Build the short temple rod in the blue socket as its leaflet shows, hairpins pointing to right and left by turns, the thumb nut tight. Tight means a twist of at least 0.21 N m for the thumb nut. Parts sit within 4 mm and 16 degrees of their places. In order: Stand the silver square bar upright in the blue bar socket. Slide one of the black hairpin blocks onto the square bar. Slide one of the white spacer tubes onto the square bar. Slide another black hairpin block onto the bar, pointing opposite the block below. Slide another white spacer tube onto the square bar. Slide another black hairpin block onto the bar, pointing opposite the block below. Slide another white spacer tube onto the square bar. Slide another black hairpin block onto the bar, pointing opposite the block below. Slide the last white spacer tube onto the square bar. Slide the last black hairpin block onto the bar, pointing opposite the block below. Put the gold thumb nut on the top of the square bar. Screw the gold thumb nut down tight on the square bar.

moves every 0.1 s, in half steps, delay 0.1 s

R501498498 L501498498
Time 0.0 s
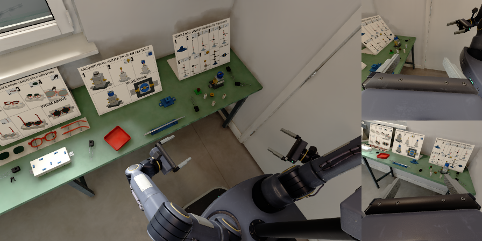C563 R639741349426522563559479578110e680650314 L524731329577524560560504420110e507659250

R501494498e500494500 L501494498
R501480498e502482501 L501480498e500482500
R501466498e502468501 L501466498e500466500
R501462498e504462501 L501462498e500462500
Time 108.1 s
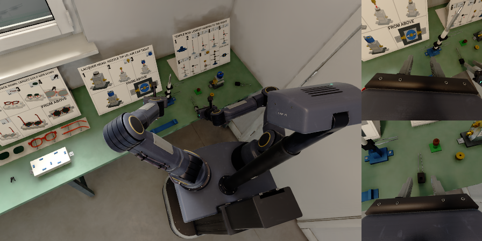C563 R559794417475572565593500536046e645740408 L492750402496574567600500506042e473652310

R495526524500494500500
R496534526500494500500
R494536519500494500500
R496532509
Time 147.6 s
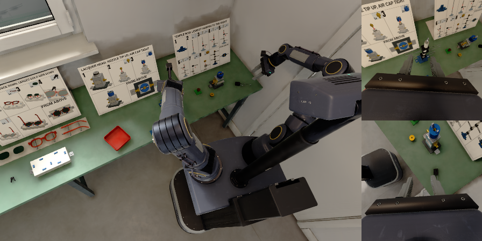C563 R634763459459591501504500600045e677668394 L507727410496574567600500506042e507640305

R487588542
R487590544
R487588544e488580551
R488580540
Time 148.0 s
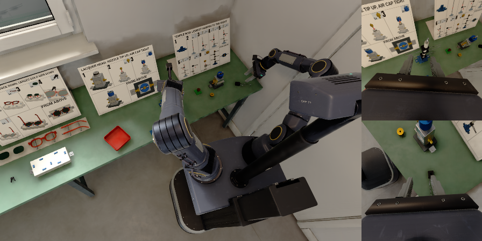C563 R631781468459591501504500600045e674683406 L507727410496574567600500506042e507640305

R490576537
R493556527
R494540519
R496518509
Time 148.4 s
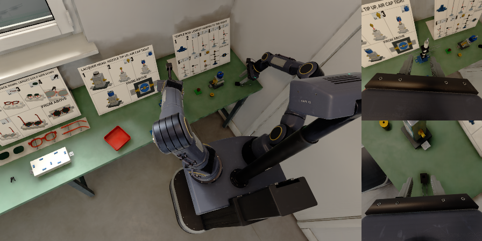C563 R630794475459591501504500600045e671695412 L507727410496574567600500506042e507640305

hold
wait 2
R500498500
hold
R496506499
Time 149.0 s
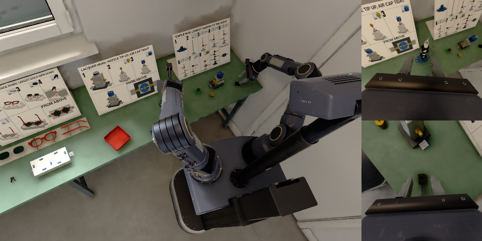C563 R630795475459591502504500600045e671696413 L507727410496574567600500506042e507640305

R489522496
R486534497
R488536497501500498500
R494534498
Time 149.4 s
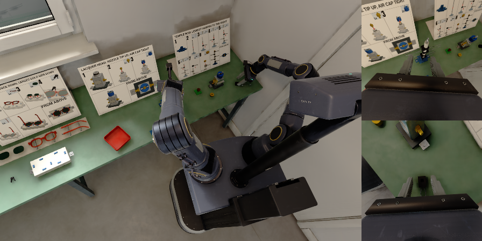C563 R627802475460591502504500600045e669700414 L507727410496574567600500506042e507640305

R498528499
R501520498
hold
hold
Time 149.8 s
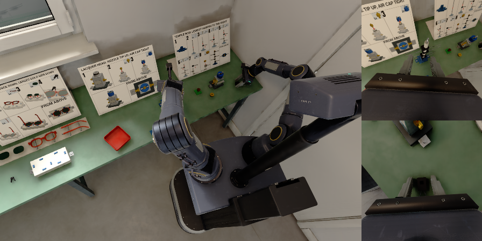C563 R627806475460592502504500600045e668703415 L507727410496574567600500506042e507640305

hold
R499498497500500500460
R499498497500500500460
R499498497500500500460
hold
R500498500500500500460
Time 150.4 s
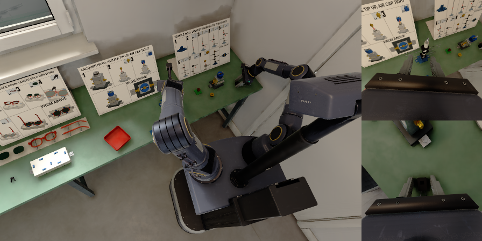C563 R627806475460592502504500600027e668703415 L507727410496574567600500506042e507640305

R500498500500500500473
hold
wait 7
R503498499
hold
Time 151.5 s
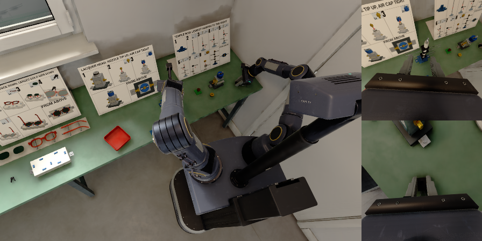C563 R627805475460592502504500600021e668703415 L507727410496574567600500506042e507640305

hold
hold
R501476496
R501452496
R496426494500498500500e506450485
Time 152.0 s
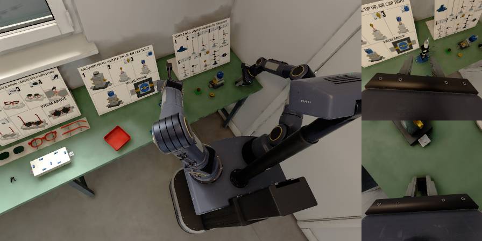C563 R628801475460592502504500600021e669699414 L507727410496574567600500506042e507640305

R482416486500496500500e502444484
R461410478500492500500
R443410471500490500500
R434410467500488500500
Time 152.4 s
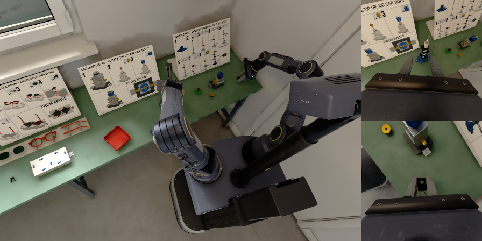C563 R622786472460592501500500600021e668686410 L507727410496574567600500506042e507640305

R434410467500488500500
R434408467499488502500
R436410466498488499500
R438414466498488499500e478456480
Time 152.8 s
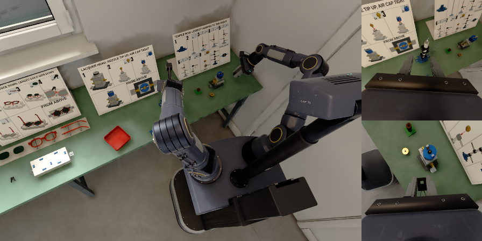C563 R609768466460592497492500600021e662673406 L506727410496574567600500506042e507640305

R435414468500488500500
R434412467500488500500
R434410467500490500500
R435410468500490500500
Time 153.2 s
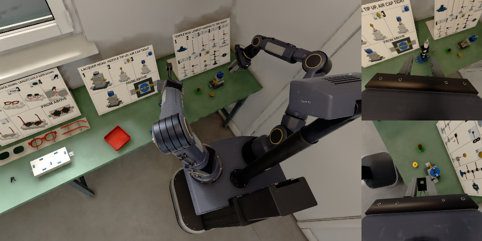C563 R595750459461592494484500599021e657665401 L507727410496574567600500506042e507640305

R434410467499488502500
R434412467499488502500
R434416467500488500500
R427424462500488500500e465486495
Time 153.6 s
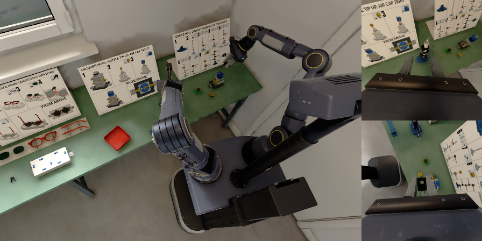C563 R582732453461592491476500597021e650658397 L506727410496574567600500506042e507640305

R418440458500488500500e461494501
R407460454500488500500
R402480450500486500500
R400500449500488500500
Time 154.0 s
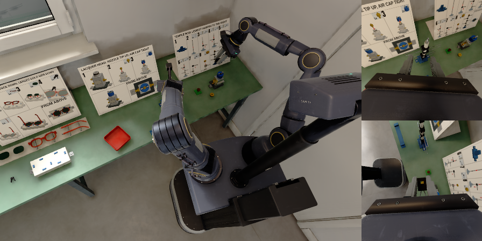C563 R564721444463592487468500595021e641657398 L506727410496574567600500506042e507640305

R402514450500488500500
R403518452499488502500
R403520452499488502500
R399522451502490501500e429526510
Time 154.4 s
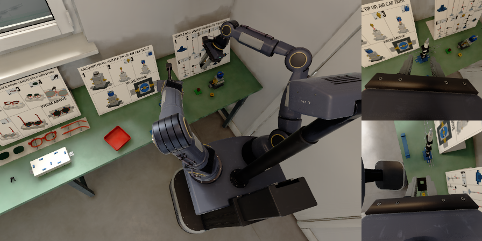C563 R544724434464592483459501591021e627660400 L506727410496574567600500506042e507640305

R400522449502490501500
R405518451500490500500
R414518457500490500500
R432514466501492503500
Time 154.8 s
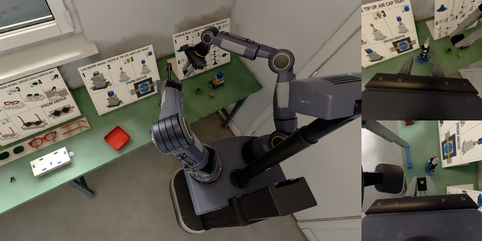C563 R523729424466592481453501588021e611666400 L506727410496574567600500506042e507640305

R456510476501494503500
R479502487
hold
R503498499
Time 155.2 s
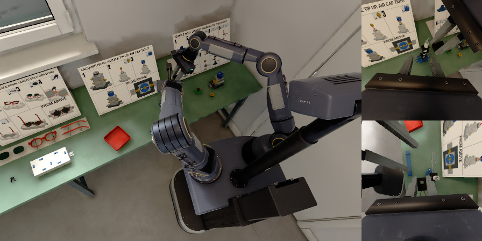C563 R515731420466592480450500586021e606668399 L506727410496574567600500506042e507640305

hold
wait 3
R504498500
hold
hold
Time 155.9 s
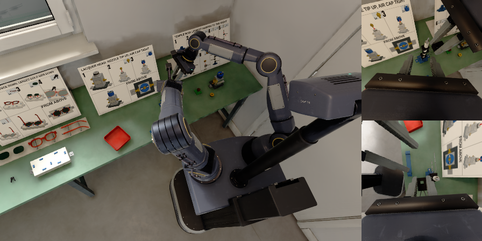C563 R515731420466592480450500586021e606668399 L506727410496574567600500506042e507640305

hold
R495500513
R484504528499502502500
R478508539497502503500
R475508540498500506500
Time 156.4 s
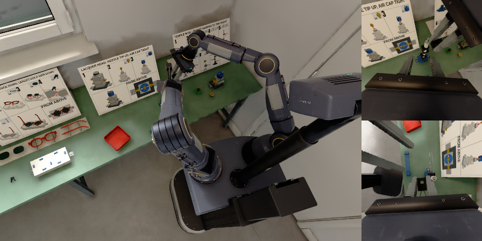C563 R513731424465591480450500587021e602673400 L506727410496574567600500506042e507640305

R480510533499500504500
R488514523
R496516511
R501512503
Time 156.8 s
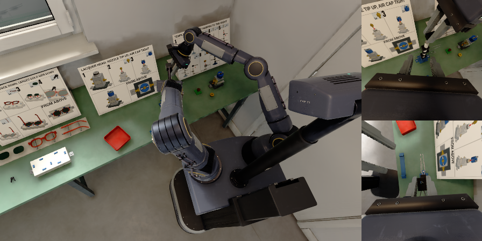C563 R509734431463590478450501587021e597680401 L506727410496574567600500506042e507640305

R503508499
hold
hold
hold
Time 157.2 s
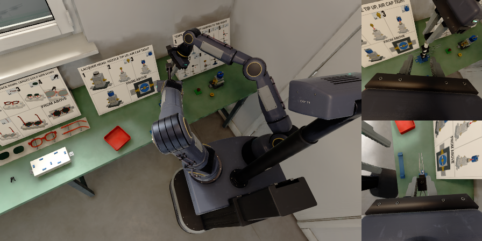C563 R509736431463590478450500587021e597680402 L506727410496574567600500506042e507640305

R503506497
R503512497
R503518499
R503518499
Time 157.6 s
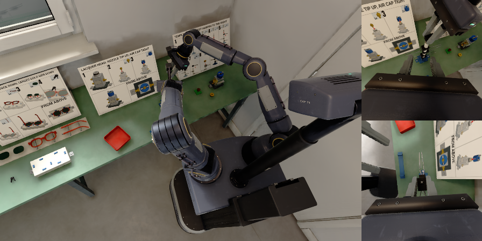C563 R509738431463590478450500587021e597681402 L506727410496574567600500506042e507640305

R503516499
R503514499499500502519
R503508499
hold
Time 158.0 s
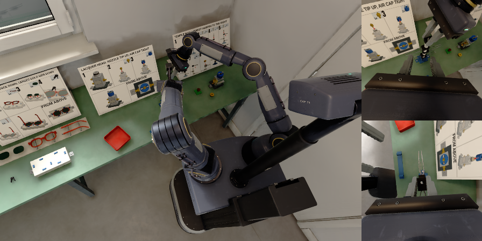C563 R509742431463590478450501587028e597682403 L506727410496574567600500506042e507640305

hold
hold
hold
hold
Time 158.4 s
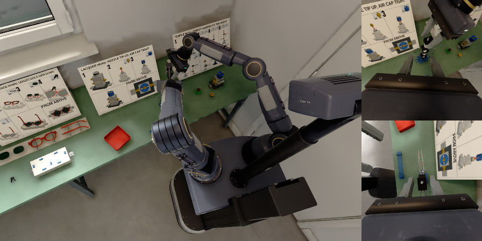C563 R509742431463590478450500587040e597682403 L506727410496574567600500506042e507640305

hold
hold
hold
hold
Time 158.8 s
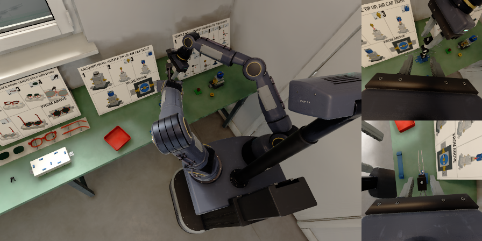C563 R509741431463590478450500587040e597682403 L506727410496574567600500506042e507640305

hold
hold
hold
hold
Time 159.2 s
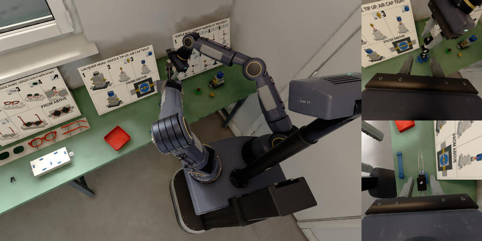C563 R509741431463590478450500587040e597682403 L506727410496574567600500506042e507640305

hold
hold
R506496500
R519486507
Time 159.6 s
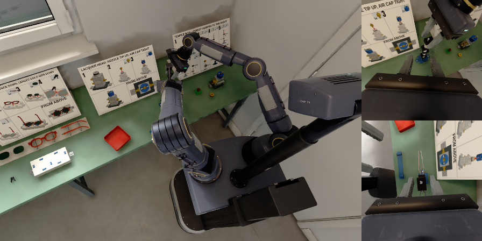C563 R509741431463590478450501587040e598681403 L506727410496574567600500506042e507640305

R536476517502502501500
R555468520502506501500e551472512
R568466519501514503500 L505500498
R578466514500524504500 L517512505496504500500
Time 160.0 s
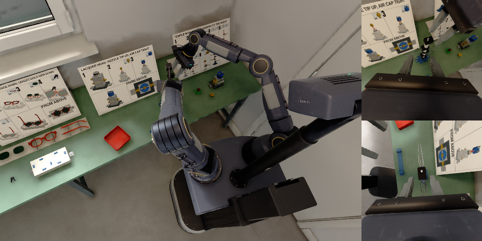C563 R518736435461590481454499589040e608675405 L506727410496574567600500506042e507640305

R584470506501534507500 L535526514490508503504
R585476502501538507500 L552544525486510503500
R587476503501538507500 L565558531483512504500
R587476503501538507500 L575566534481514505500
